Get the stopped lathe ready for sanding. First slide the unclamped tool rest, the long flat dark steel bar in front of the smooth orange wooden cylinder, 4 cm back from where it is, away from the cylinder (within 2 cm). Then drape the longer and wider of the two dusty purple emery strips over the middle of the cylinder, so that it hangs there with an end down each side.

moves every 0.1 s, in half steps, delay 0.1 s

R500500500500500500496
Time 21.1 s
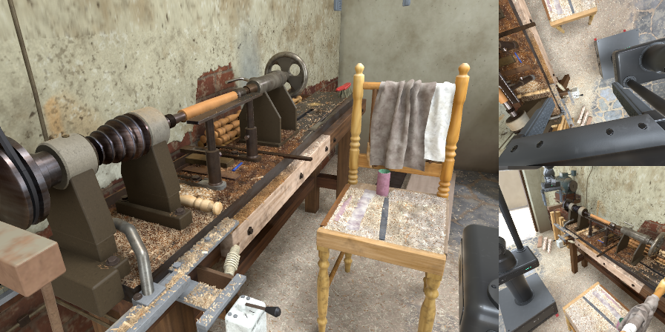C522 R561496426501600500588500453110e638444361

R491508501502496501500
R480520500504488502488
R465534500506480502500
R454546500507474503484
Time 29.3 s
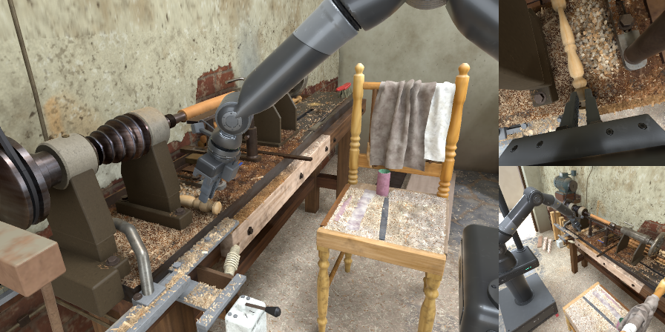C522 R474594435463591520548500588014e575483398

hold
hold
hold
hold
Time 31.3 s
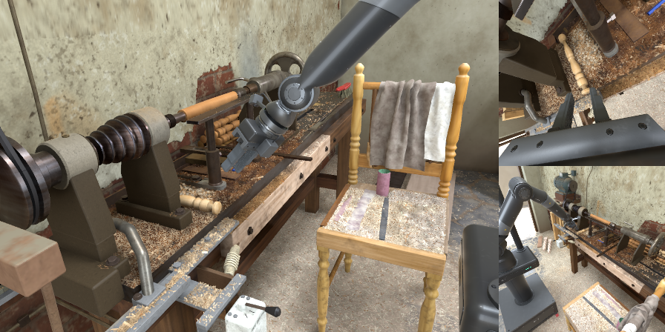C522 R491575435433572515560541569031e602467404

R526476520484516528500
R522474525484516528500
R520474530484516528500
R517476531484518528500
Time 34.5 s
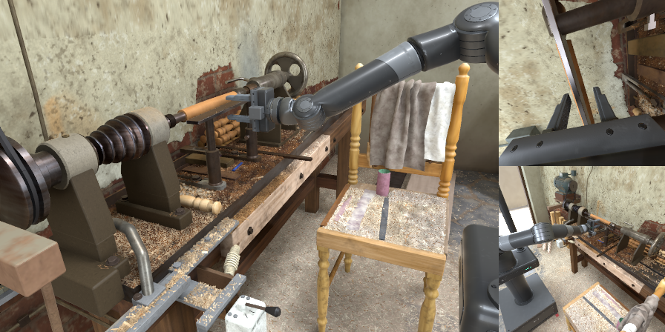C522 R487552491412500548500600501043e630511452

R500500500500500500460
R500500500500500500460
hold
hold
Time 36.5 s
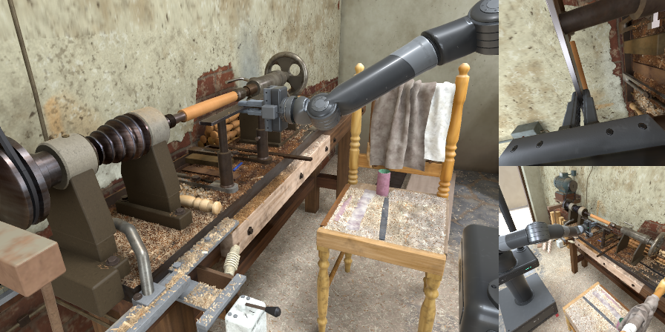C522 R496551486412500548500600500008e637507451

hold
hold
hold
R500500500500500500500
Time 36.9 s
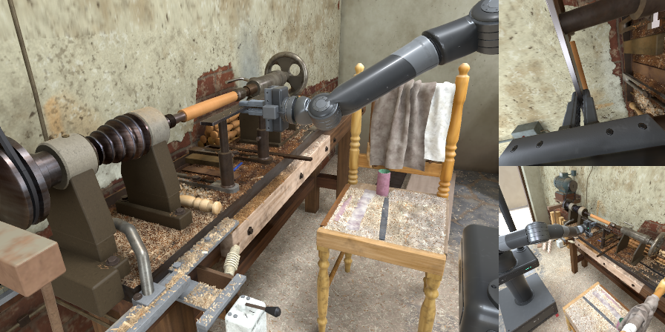C522 R496551486412500548500600500008e637506451

hold
hold
hold
R500500500500500500520
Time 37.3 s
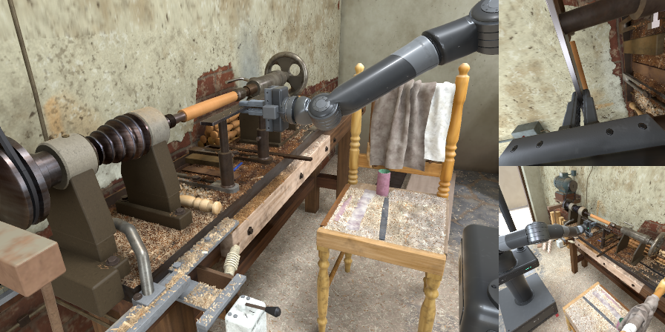C522 R496551486412500548500600500008e637506451

hold
hold
hold
hold
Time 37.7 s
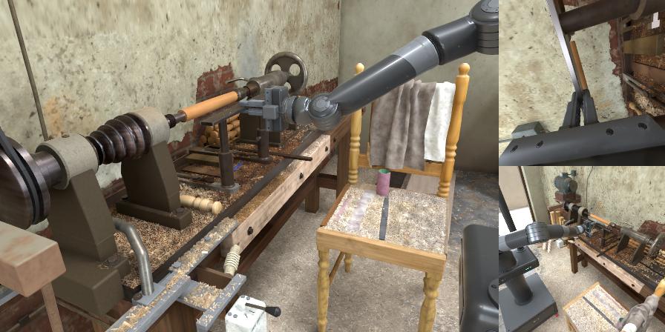C522 R496551486412500548500600500009e637506451

hold
hold
hold
hold
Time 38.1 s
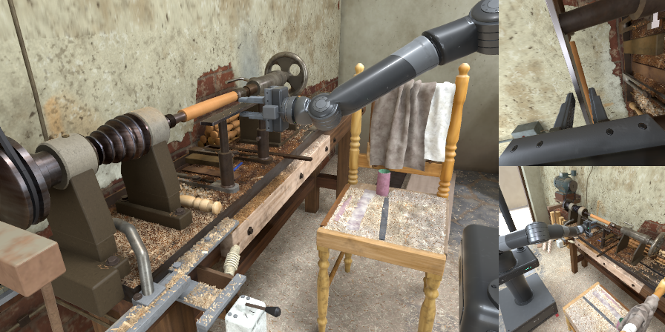C522 R496551486412500548500600500028e637506451

hold
hold
hold
hold
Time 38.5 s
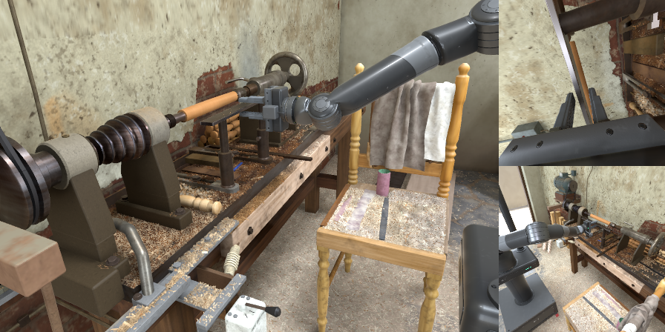C522 R496551486412500548500600500028e637506451

hold
hold
hold
hold
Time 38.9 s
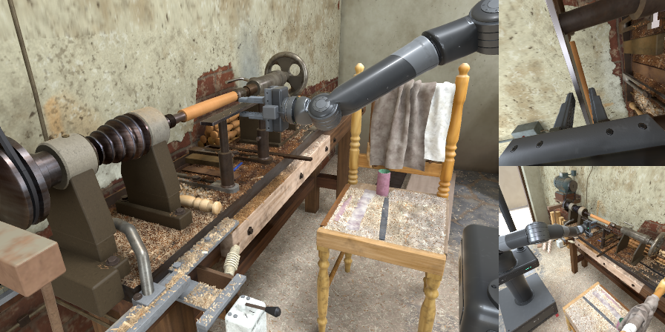C522 R496551486412500548500600500028e637506451

hold
hold
hold
hold
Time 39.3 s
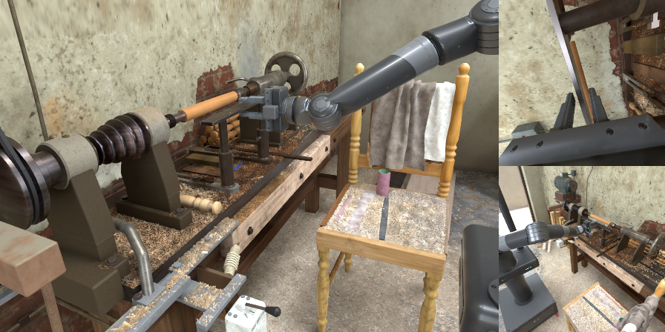C522 R496551486412500548500600500028e637506451

hold
hold
hold
hold
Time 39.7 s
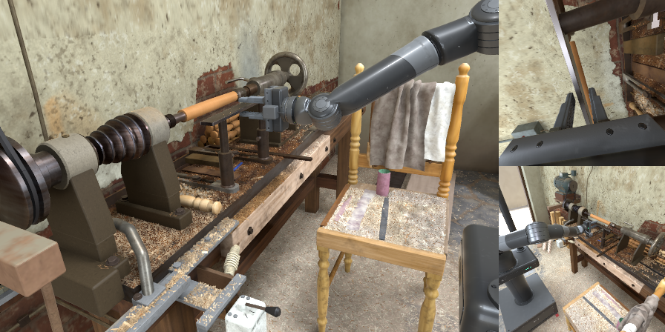C522 R496551486412500548500600500028e637506451

hold
hold
hold
hold
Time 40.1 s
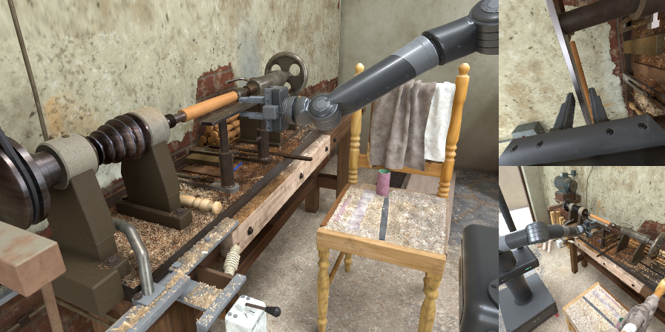C522 R496551486412500548500600500028e637506451

hold
hold
hold
hold
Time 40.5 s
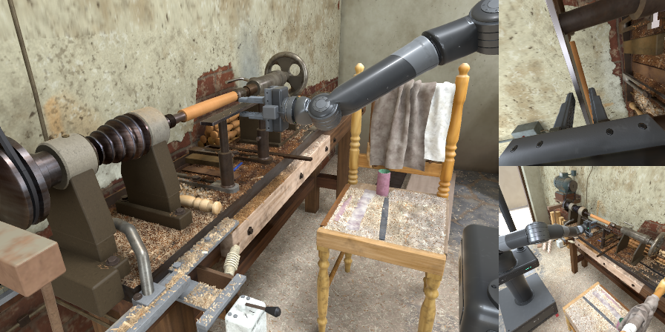C522 R496551486412500548500600500028e637506451

hold
hold
hold
hold
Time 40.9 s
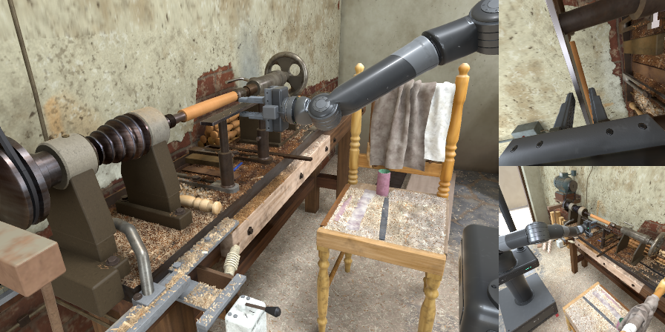C522 R496551486412500548500600500028e637506451

hold
hold
hold
hold
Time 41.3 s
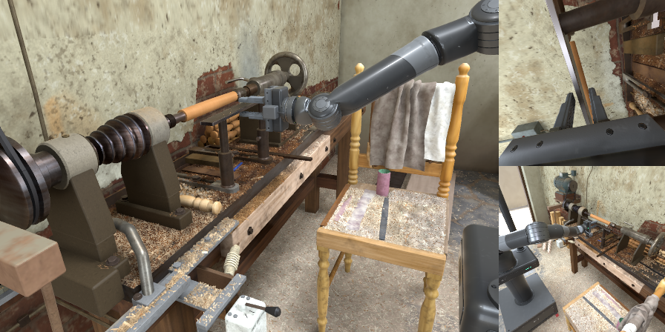C522 R496551486412500548500600500028e637506451

hold
hold
hold
hold
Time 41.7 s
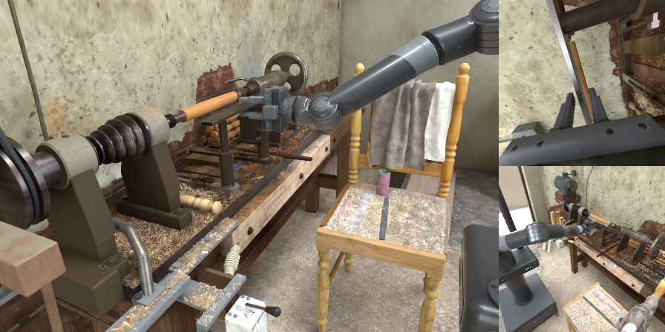C522 R496551486412500548500600500028e637506451

hold
hold
R525500491
R553504483499500497500
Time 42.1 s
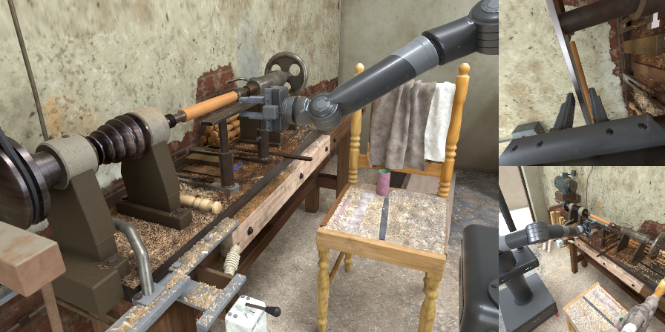C522 R496551486412500548500600500028e637506451

R580506490499500493500
R589510505497502486507
R594520535494506478500
R586526558491510470512
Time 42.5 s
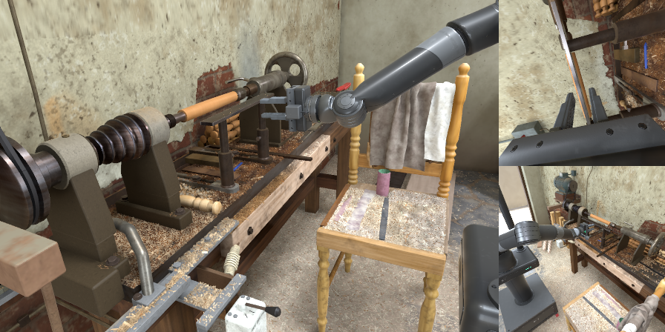C522 R515554486414509549510600498028e652497447

R582530574491510466500
R578530576491510464514
R580530579491510464500
R578530576491510464505
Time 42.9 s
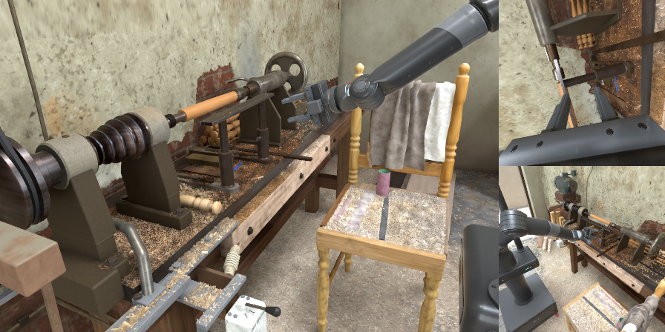C522 R530559500421530553530595491045e655488440

R580532577491510464500
R578534576491510464505
R577538574491512464500
R577544569491512464506
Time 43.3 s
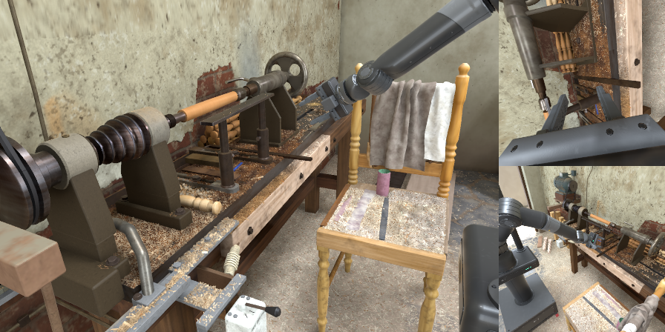C522 R547567516436552556552583482055e651479433

R577552565491512464500
R578560563491510464503
R573568559491510464500
R573576554491510464500
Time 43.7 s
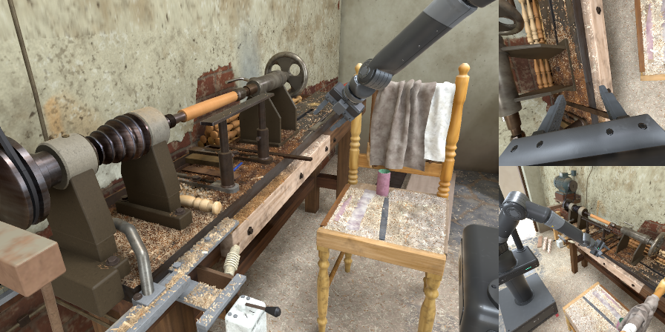C522 R563578529455570556570566473064e637476430

R567584548491510464500
R567592541492510466500
R560598534494510469500
R556602528493510471500
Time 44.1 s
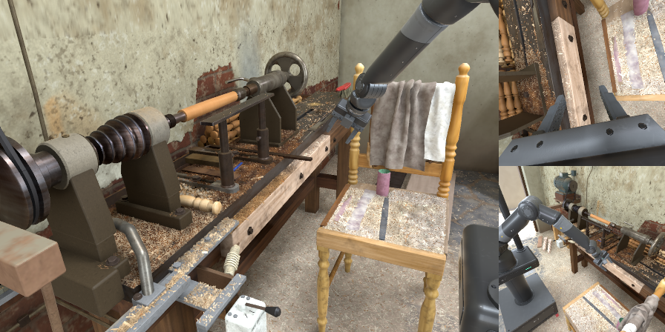C522 R578596539478582553581546464064e620483433

R547606522495508472500
R547608518494508474500
R544610514496508474500
R544610514496508474500e447594523
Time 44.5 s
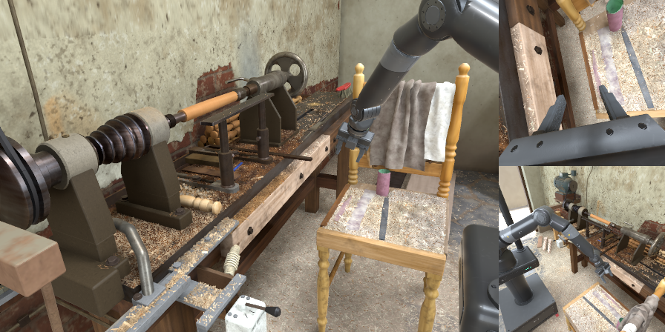C522 R588617543497587550586527457064e606498439

R542608513495506476500e454600522
R544606514495506476500e461606520
R538604514494506478500e466612518
R537600516495506481500
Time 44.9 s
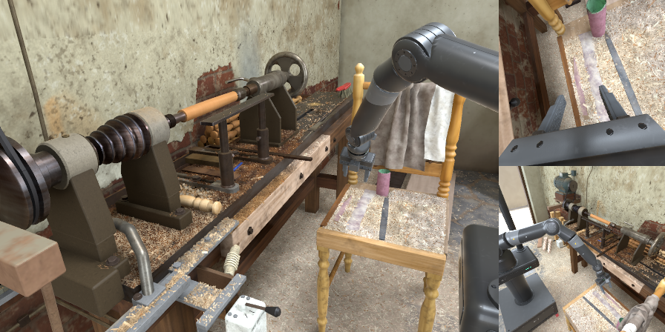C522 R597640546515588546587510452064e596518443

R530590517497504486500
R523580516499502491500
R518572519500502496500
R514568519
